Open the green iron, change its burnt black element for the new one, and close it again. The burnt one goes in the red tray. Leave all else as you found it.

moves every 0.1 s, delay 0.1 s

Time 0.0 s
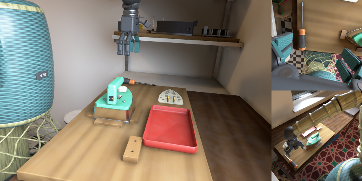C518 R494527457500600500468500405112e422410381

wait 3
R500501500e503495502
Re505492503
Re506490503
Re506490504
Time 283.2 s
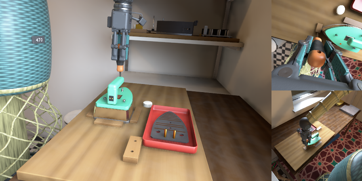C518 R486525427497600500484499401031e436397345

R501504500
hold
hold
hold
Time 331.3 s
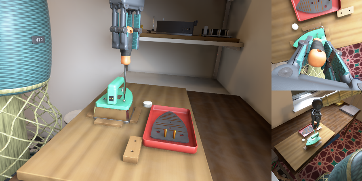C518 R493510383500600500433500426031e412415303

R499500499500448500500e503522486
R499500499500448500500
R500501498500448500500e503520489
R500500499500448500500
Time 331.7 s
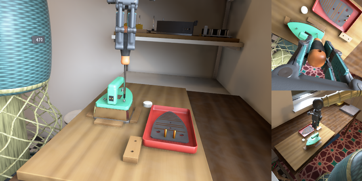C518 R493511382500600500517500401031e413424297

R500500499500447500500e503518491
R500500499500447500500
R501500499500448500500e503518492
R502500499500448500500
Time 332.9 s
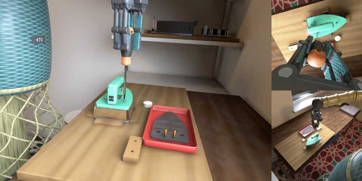C518 R495511381500600500556500583031e417444289

R501500501500472500500
hold
R500499501500499500500
hold
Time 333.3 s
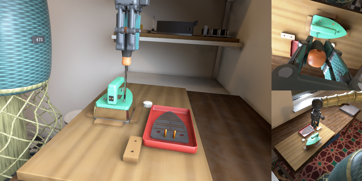C518 R495511382500600500524500597031e418447289

hold
R499501500
R499502500
R500504501
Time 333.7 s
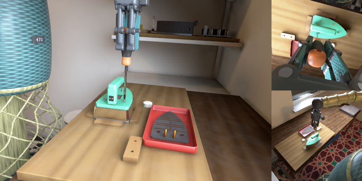C518 R495511382500600500524500597031e418447289

R500505501
R500504500500499500500e501506499
R500502500
hold
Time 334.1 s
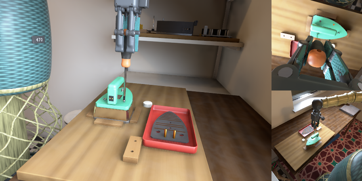C518 R495512382500600499523500597031e419448289

hold
R500502500500522500505
R499502500500545500500e497491501
R498502500500553500500
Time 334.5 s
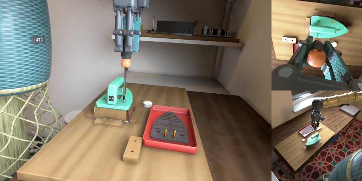C518 R495512381500600500544500590031e418447289

R498502500500553500500e496490502
R498502501500552500500
R499502501500552500500e497489503
R499502501500553500500
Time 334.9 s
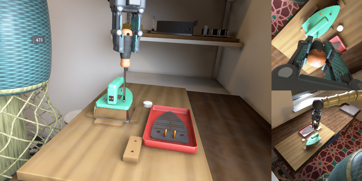C518 R494512381500600500595500532031e416442290

R499502501501554500500e497487505
R499502502500553500500e498488504
R500502502500553500500
R500502502500553501500e498485506
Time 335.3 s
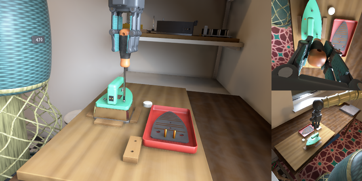C518 R493512382500600500593500463031e415436292

R500502502500552501500
R500502502500552500500e498485508
R501502502500552500500
R501502501500553501500e499484509
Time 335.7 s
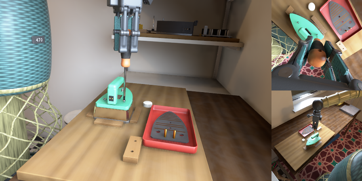C518 R493512382501600500538500408031e414429295

R501502501501553501500
R501502501500553500500e498483510
R501501501500553500500
R501501501500553500500e498481512
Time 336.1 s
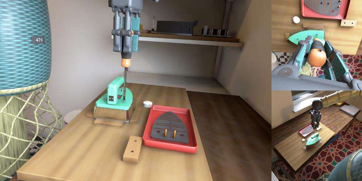C518 R494512383500600500451500413031e413421300

R501501501500555500500
R501501500501555500500e496478515
R501501500501555500500e496479516
R502501499500555500500e497478518
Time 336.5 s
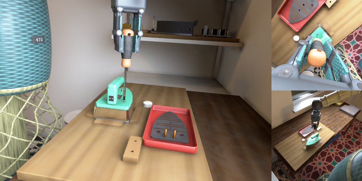C518 R494512383500600500403500477031e412412306

R501501499500550501500
R501501500500530500500
R500501500
hold
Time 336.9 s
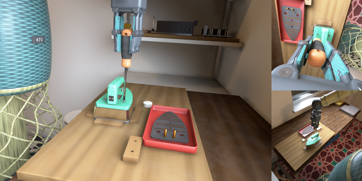C518 R495512382500600500406500533031e410403313

hold
R500498501499500500490
R500495502499496500500e500502499
R499494503500476500500e501512489
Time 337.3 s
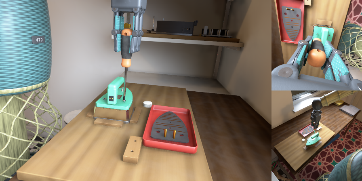C518 R495512382500600500406500533031e410403313

R499496502500456500500e503521482
R499499500500447500500e504524480
R498500501500445500500e504525481
R498500501500445500500
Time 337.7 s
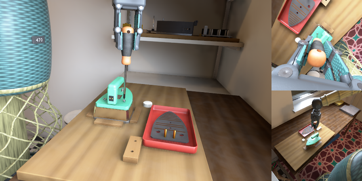C518 R494511383500600500405500469031e411410307

R498500500500445500500e503523484
R498500500500446500500
R498500499500447500500e503522486
R498500499500448500500
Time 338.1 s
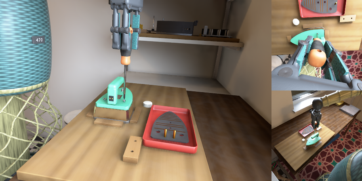C518 R493511383500600500458500409031e412420300

R499500498500448500500e502520489
R499500499500448500500
R500500499500447500500e503519491
R500500499500447500500
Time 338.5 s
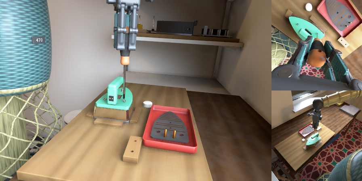C518 R493511382500600500526500403031e413428295

R500501498500448500500e503517492
R501500498500448500500
R501500499500448500500e503517493
R501500500500448500500
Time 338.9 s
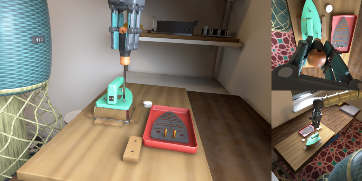C518 R493511381500600500592500460031e414435292

R502500499500448500500e503515495
R502499500500448500500
R502500500501448500500e504514496
R502500501501448500500
